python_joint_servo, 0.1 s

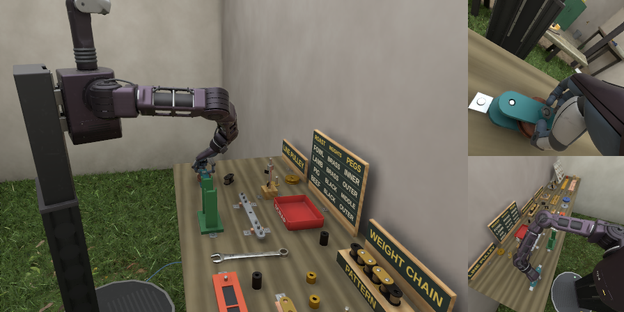R joints 90 27 -127 84 -42 59 68, 415 -77 34, 0 -1 -100, -79 61 0, 15, tips 14 20 90, 14 58 92, 5 36 62, -9 34 55, -18 33 50. Torso joints 727. Base. Camera -120 -1154 593, 49 79 -37, 85 -53 0
arm.servo_j([1.564, 0.467, -2.222, 1.460, -0.727, 1.038, 1.190])
arm.gripper.move(0.015)
arm.move_thumb(0.014, 0.020, 0.090)
arm.move_index(0.014, 0.058, 0.092)
arm.move_middle(0.005, 0.036, 0.062)
arm.move_ring(-0.009, 0.034, 0.055)
arm.move_little(-0.018, 0.033, 0.050)
torso.move(0.727)
base.move(0.000, 0.000, 0.000)

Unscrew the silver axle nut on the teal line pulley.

arm.servo_j([1.601, 0.610, -2.267, 1.655, -0.732, 0.662, 1.577])
arm.gripper.move(0.011)
arm.move_thumb(0.014, 0.025, 0.090)
arm.move_index(0.014, 0.053, 0.092)
arm.move_little(-0.018, 0.033, 0.049)
